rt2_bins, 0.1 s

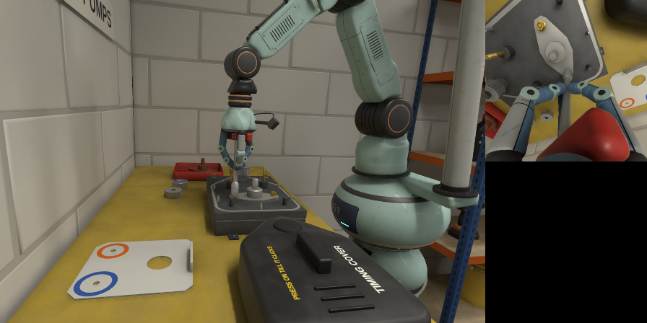R 432 59 1005, 0 -1 -100, 85 53 -1, 5, tips 0 -9 145, 9 7 144, -12 1 144. Base. Camera 547 748 1161, -18 -96 -21, -98 17 5

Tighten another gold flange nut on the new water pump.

0 128 128 129 128 128 84 244 128 128 129 128 128 128 128 128 128 128 128 128
